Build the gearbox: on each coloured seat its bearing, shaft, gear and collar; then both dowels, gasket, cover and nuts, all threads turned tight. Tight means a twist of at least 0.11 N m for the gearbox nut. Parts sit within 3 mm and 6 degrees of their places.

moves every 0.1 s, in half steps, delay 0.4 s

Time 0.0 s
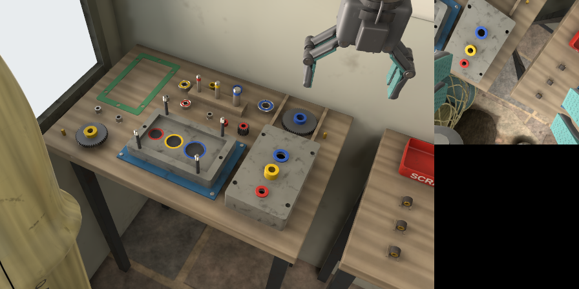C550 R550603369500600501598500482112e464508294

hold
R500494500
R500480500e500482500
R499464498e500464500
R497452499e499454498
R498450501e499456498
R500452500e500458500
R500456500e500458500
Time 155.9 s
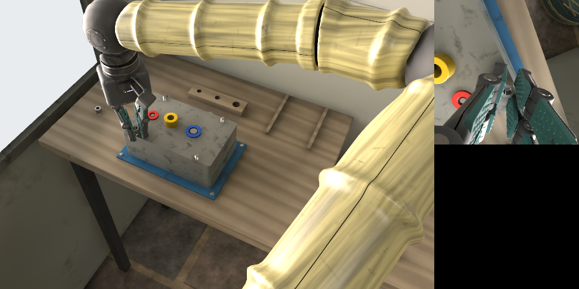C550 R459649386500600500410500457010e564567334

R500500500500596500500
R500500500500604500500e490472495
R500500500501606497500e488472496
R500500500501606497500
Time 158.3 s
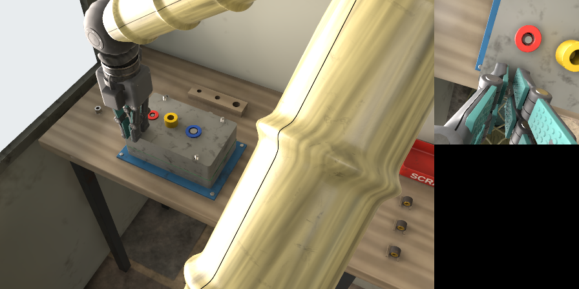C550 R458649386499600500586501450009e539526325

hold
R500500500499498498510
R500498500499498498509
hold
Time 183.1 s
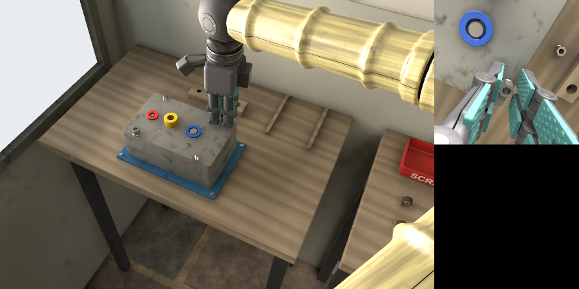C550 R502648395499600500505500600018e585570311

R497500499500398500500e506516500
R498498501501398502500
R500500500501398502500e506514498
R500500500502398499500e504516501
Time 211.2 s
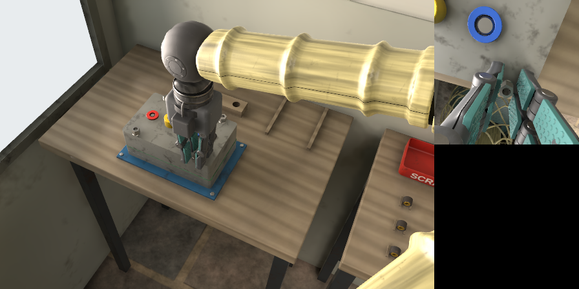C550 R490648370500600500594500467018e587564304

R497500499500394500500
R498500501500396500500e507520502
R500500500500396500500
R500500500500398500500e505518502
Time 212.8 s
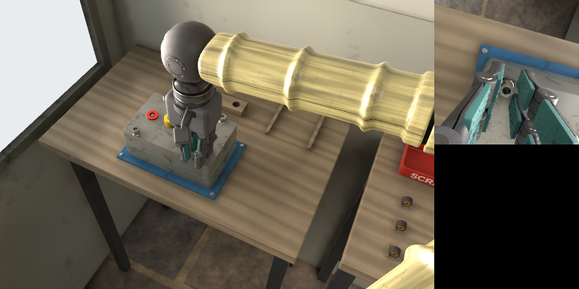C550 R490648370500600500404500529018e591579306

hold
hold
R498498501500506500500
R498498501500540500500e502500499
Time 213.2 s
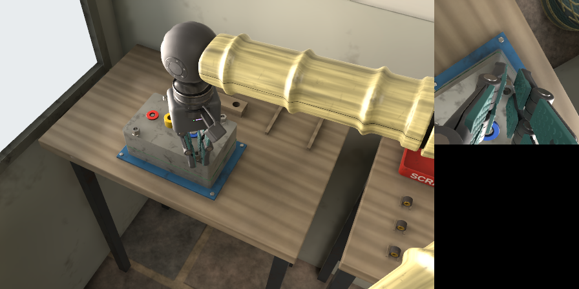C550 R490649370500600500406500466009e591581306

R498498501500580500500
R498498501500600500500e499488498
R498498501500604500500
R498498501500604500500e497490499
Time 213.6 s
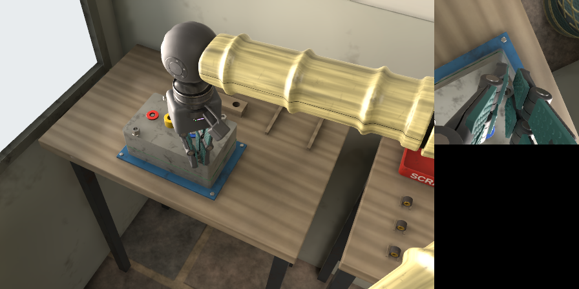C550 R490649370500600500405500469009e591581306

R498498501500604500500
R498498501500604500500e499484496
R498498501500606500500e496486499
R498498501500606500500
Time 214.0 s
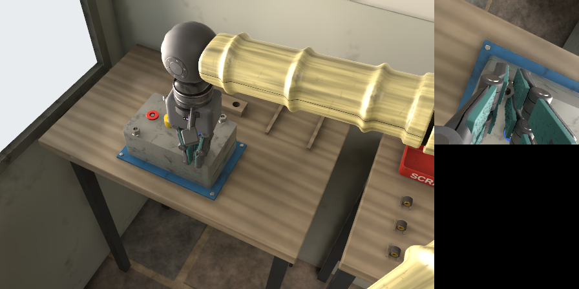C550 R490649370500600500413500549009e591578306

R498498501500604500500e499486496
R498498501500604500500
R498498501500606500500e496488499
R498498501500606500500
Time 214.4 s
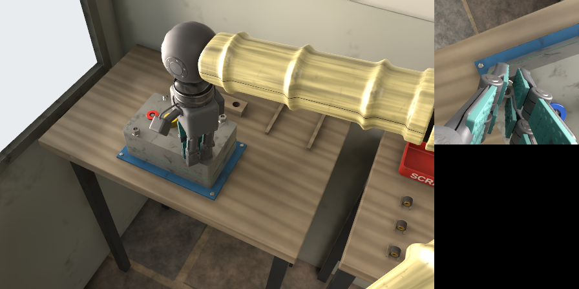C550 R490649370499600500473500596009e590575306

R498496501500606500500e495484498
R498496501500604500500
R498496501500604500500e494486500
R498496501500604500500
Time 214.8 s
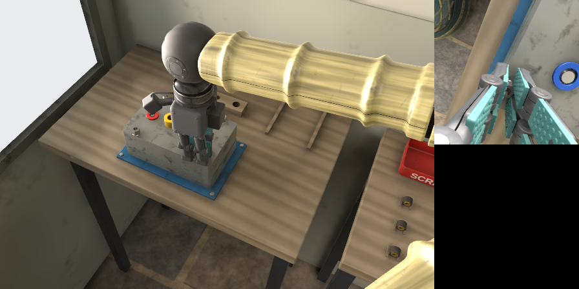C550 R490649370499600500539500592009e589573305

R498496501500604500500e493480498
R498496501500606500500e493480498
R498496501500606500500
R498496501500606500500e493480498
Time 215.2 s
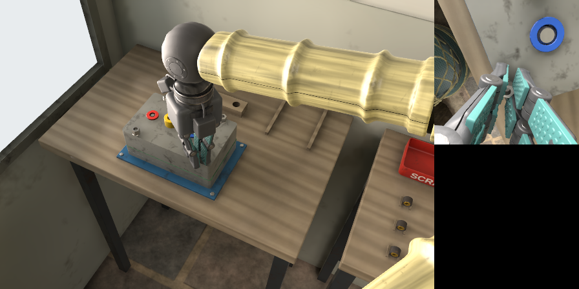C550 R490649370499600500592501538009e588569305

R498496501500604500500
R500496500500600500500e491484499
R500496500500566500500
R500496500500526500500
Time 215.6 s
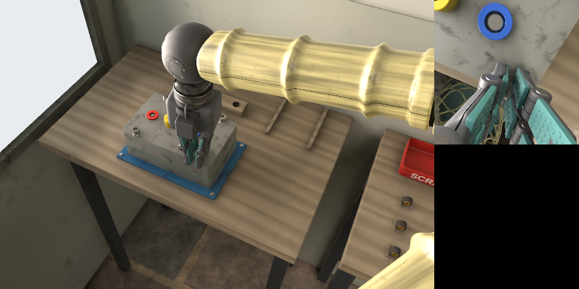C550 R490649370499600500592501462009e587565304

hold
hold
R498496501500498500510
R498496501500500500509
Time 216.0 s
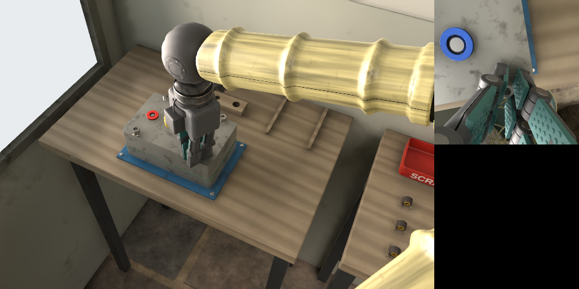C550 R490649370499600501556501417009e586562304

hold
hold
R500500500500494500500
R500500500500460500500
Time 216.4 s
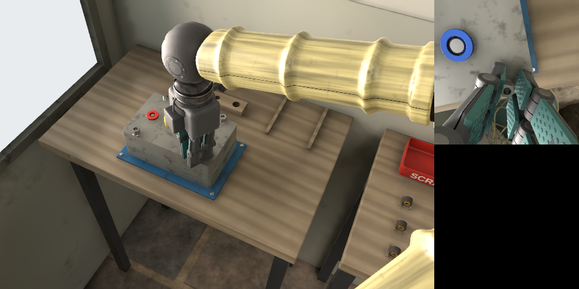C550 R490648370499600501555501417019e586561304

R500500500500422500500e505518502
R500500500499404498500
R500500500500398500500e508522504
R497500499500398500500e510524503
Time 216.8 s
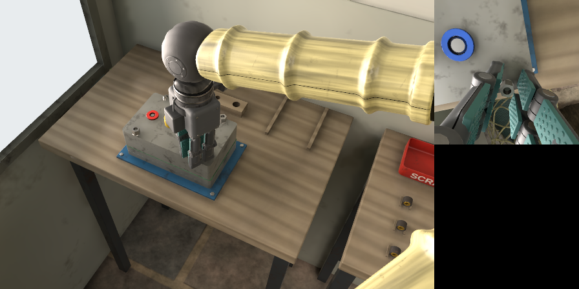C550 R490648370499600501565501424019e586562304

R499500498500398500500
R500500500500398500500e505518502
R498498501500398500500
R498500501500398500500e507518502
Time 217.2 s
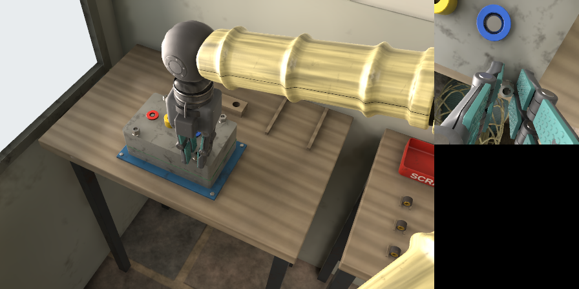C550 R490648370499600500598501478018e587565304

R498500501500398500500
R500500500500398500500e505520502
R500498500500398500500
R499500498500398500500e505518502
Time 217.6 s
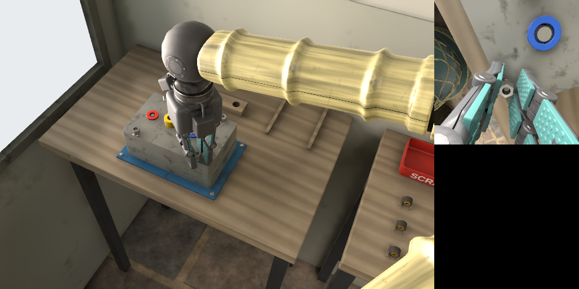C550 R490648370499600500586500552018e588569305

R497500499500398500500
R498500501500398500500e505518502
R500500500500398500500
R500500500500396500500e506518500
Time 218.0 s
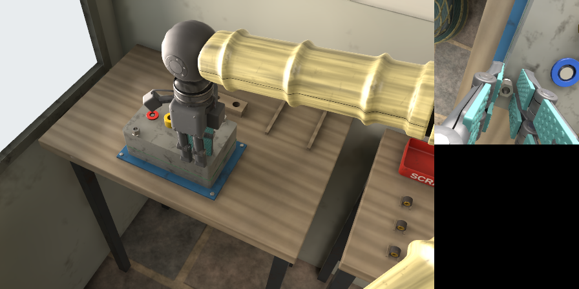C550 R490648370499600500527500596018e589572305

R500498500500398500500
R500500500500398500500e504516501
R498500501500398500500
R497500499500398500500e503516503
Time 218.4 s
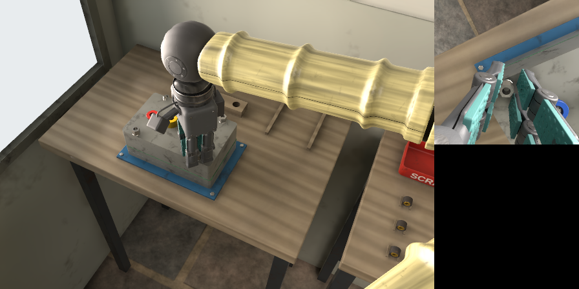C550 R490649370500600500453500588018e590576306

R498500501500402500482
R500500500500436500500
R500500500500474500500
hold
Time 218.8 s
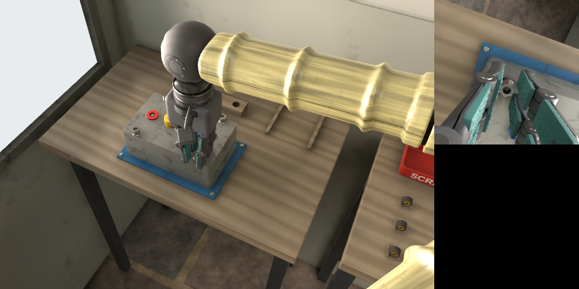C550 R490648370500600500405500531018e591579306

R498498501500506500500
R498498501500540500500e500500500
R498498501500580500500
R498498501500600500500e499490498
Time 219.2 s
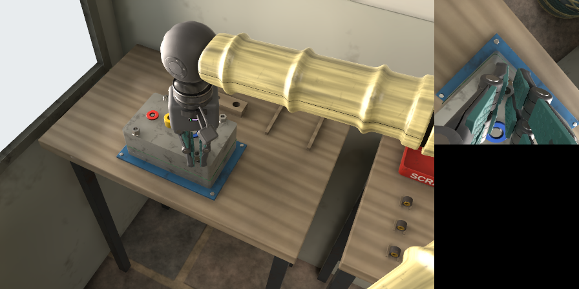C550 R490649370500600500400500493009e591580306

R498498501500606500500
R498498501500606500500e496486499
R498498501500606500500
R498498501500604500500e499486496
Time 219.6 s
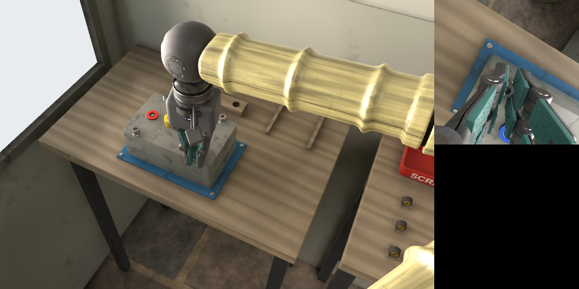C550 R490649370500600500405500531009e591579306

R498498501500604500500
R498498501500604500500e497488499
R498498501500606500500
R498498501500606500500e494486500
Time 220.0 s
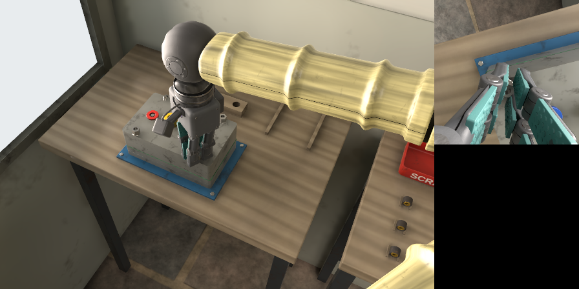C550 R490649370499600500464500593009e590576306

R498498501500604500500
R498498501500606500500e495486498
R498498501500606500500
R498498501500604500500e494486500
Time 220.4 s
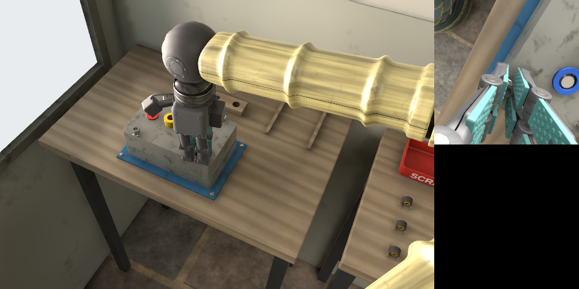C550 R490649370499600500531500595009e590573305

R498498501500604500500
R498498501500606500500e495480498
R498498501500606500500e493482498
R498498501500604500500
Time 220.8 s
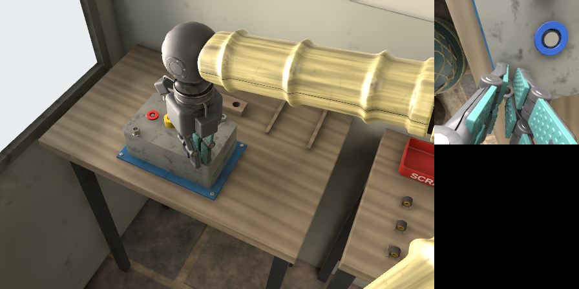C550 R490649370499600500593501537009e588569305

R498498501500604500500e493480498
R498498501500606500500
R500498500500606500500e492478496
R500498500500606500500e491484499
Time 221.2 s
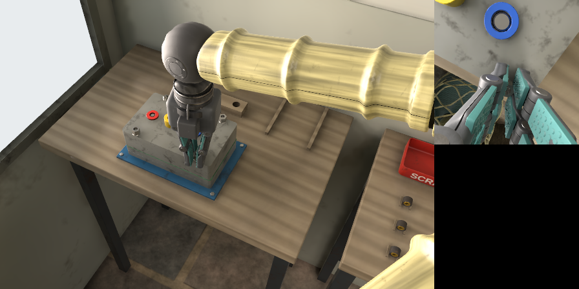C550 R490649370499600500595501470009e587566304

R500498500500604500500
R500498500500604500500e489476498
R500498500499578498500
R500496500500536500500
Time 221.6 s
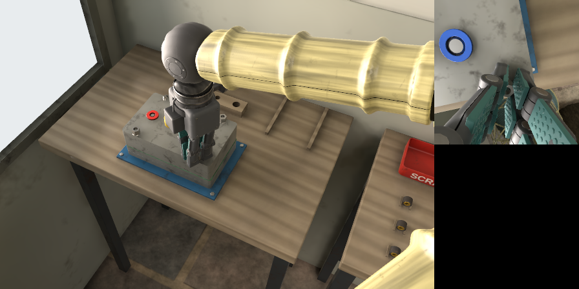C550 R490649370499600501547501412009e586561304

hold
hold
R500496500500500500510
R500496500500500500509
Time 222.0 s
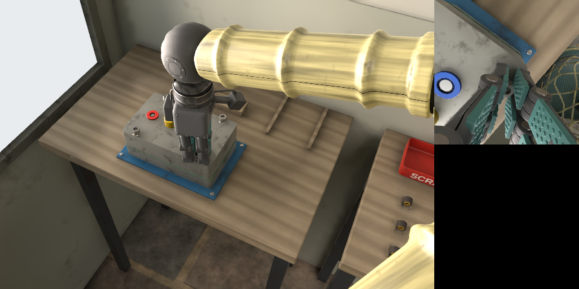C550 R490649370500600501485500401009e584557303

hold
hold
R498502501499490498500
R498502501499452498500e506514504
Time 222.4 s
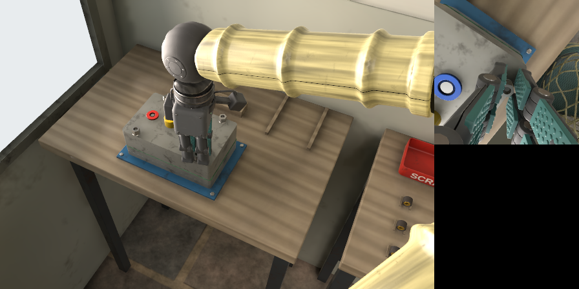C550 R490648370499600501484501401018e584556303

R498500501500414500500
R500500500500396500500e513526502
R499498498500394500500
R497500499500394500500e511526502
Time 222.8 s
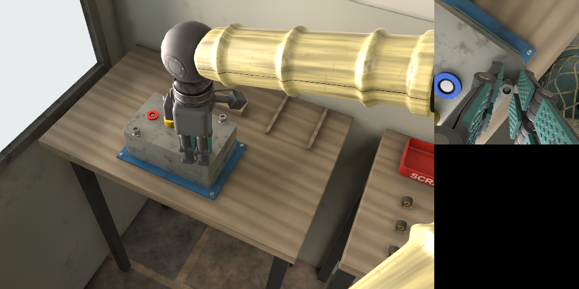C550 R490649370500600500499500400018e584557304

R498500501500394500500
R500500500500394500500e506524504
R500500500500392500500
R500500500500392500500e507522502
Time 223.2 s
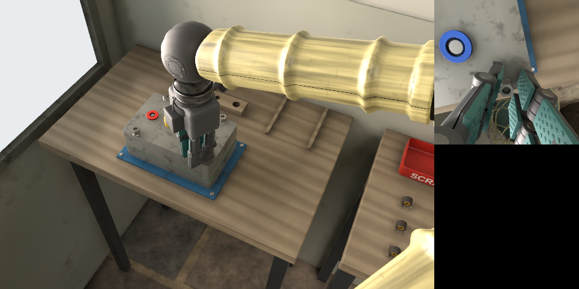C550 R490648370500600501562501422018e586561304

R500498500500394500500e507522502
R498500501500394500500
R498500501500394500500e504518505
R497500499500394500500
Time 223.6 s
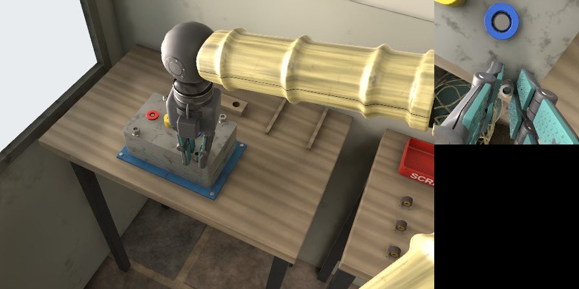C550 R490648370499600501600501500018e588567304

R499500498500394500500e505520502
R500500500500396500500
R498500501500398500500e505518502
R498500501500398500500
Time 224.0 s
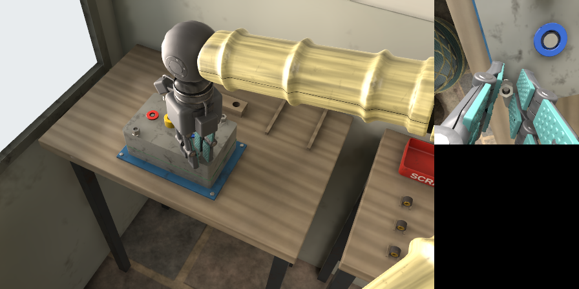C550 R490649370499600500571500570018e589571305

R500500500500398500500e503518503
R500498500500398500500
R500500500500398500500e503518503
R498498501502398499500
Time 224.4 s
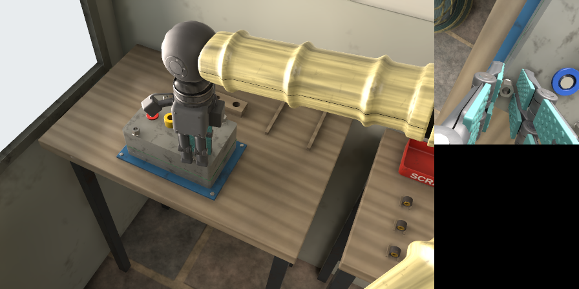C550 R490649370499600500502500600018e590574305

R499500498500398500500e504516501
R499500498500400500500
R500500500500398500500e501516504
R498500501500398500500
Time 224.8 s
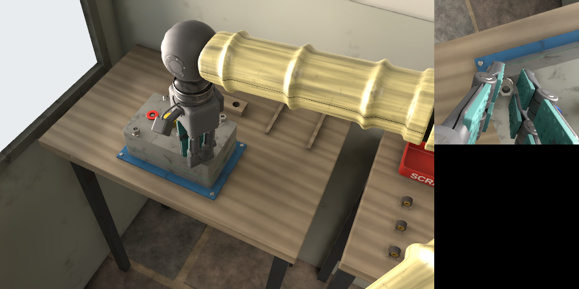C550 R490648371500600500440500580018e590577306

R498500501500398500500e504512501
R498500501500408500482
R500500500500444500500
hold
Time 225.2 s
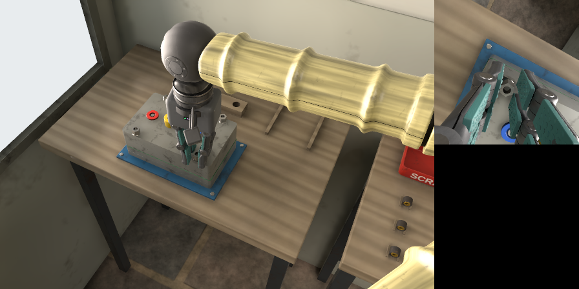C550 R490648370500600500400500507018e591580306

hold
R498498501500510500500e501506502
R498498501500548500500
R498498501500586500500e499490498
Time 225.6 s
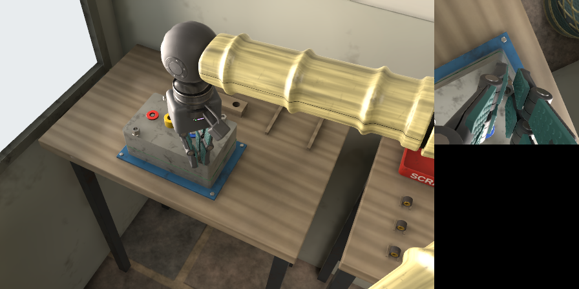C550 R490649370500600500407500464009e591581306

R498498501500602500500
R498498501500606500500e497488499
R498498501500606500500
R498498501500604500500e497488499
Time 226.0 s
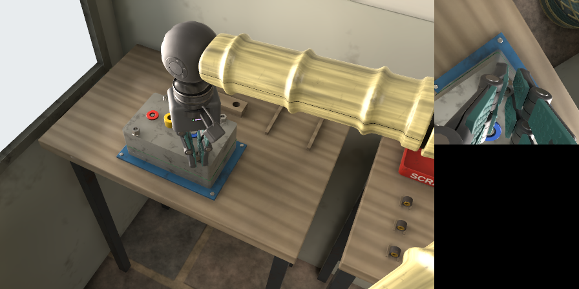C550 R490649370500600500400500496009e591581306

R498498501500604500500
R498498501500606500500e499486496
R498498501500606500500
R498498501500604500500e496486499
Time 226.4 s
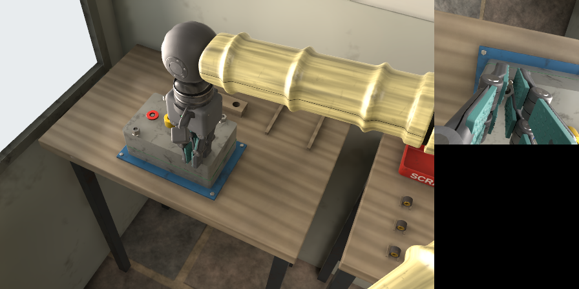C550 R490649370499600500420499560009e591578306

R498498501500604500500
R498498501500606500500e496486499
R498498501500606500500
R498498501500604500500e494488500
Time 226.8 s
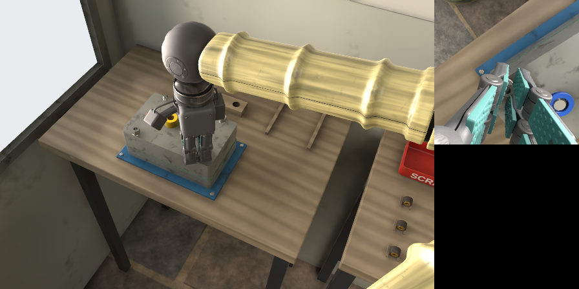C550 R490649370499600500486500599009e590575305

R498498501500604500500
R498498501500604500500e495484498
R498498501500606500500
R498498501500604500500e497482497
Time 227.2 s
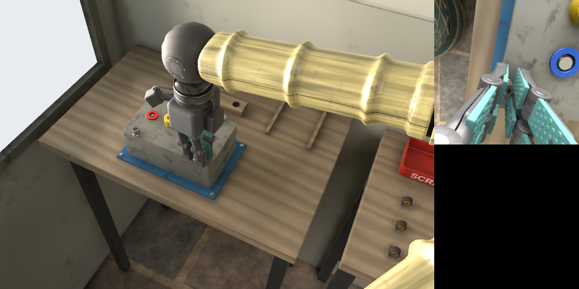C550 R490649370499600501567500574009e589571305

R498498501500604500500
R498498501500606500500e497484497
R498498501500606500500
R498498501500604500500e493482498
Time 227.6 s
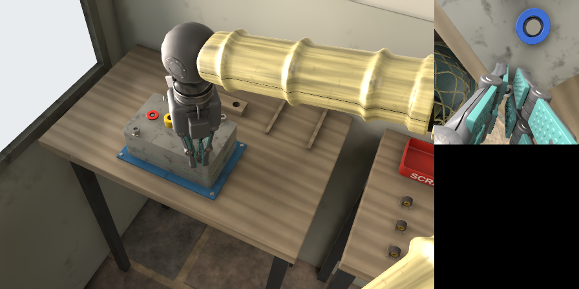C550 R490649370500600501600500506009e588567304

R498498501500596500500
R498498501500560500500
hold
hold
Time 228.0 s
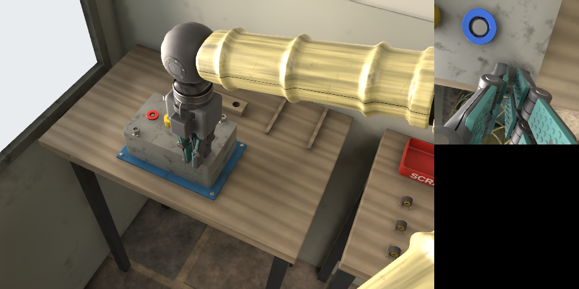C550 R490649370500600500575501434009e586563304

R500498500500502500510
R500498500500500500509
hold
hold
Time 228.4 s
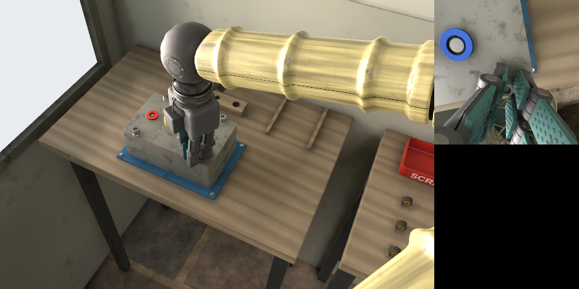C550 R490649370500600500556500417010e585561304

hold
R498488501500498500500
R497470503500492500500e501496496
R491458522500468500500e492496509
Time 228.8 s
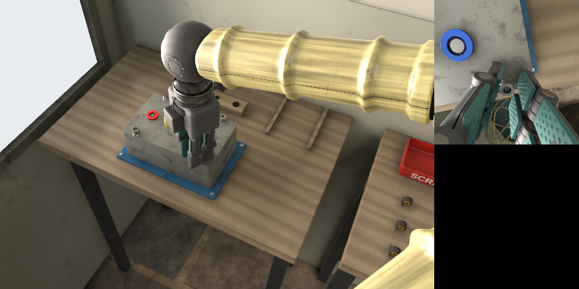C550 R490648370499600500556501417019e586561304

R483454548500434500500e481496530
R473464570500412500500e469500551
R469480582500404500500e462510563
R466492587500404500500e458516569
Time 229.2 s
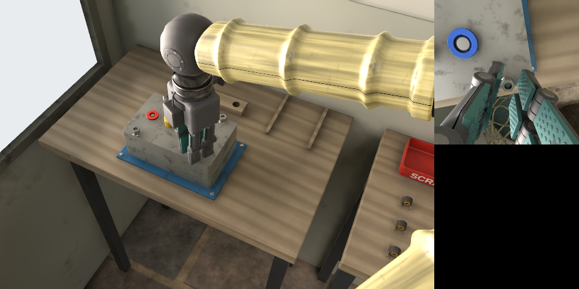C550 R490644371499600500560501420019e586561303

R464500588500402500500e456520570
R464504588502402499503e456524568
R466510587502402499500e455528566
R467512589503402501500e454528562
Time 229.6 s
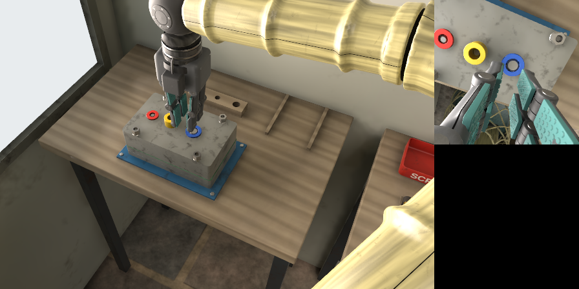C550 R483638389499600500598501481019e577562317

R466516587503404501500e453532560
R468520585502406499500e452536558
R468526581502406499500e452540557
R469536578503404501500e453544554
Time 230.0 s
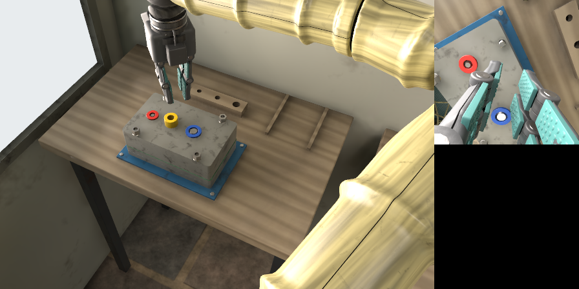C550 R476639408499600499586501551022e567567331

R474546568503408501500e459544546
R484550546502426499500e471540533
R491546524502448499500e486534520
R497536510503472501500
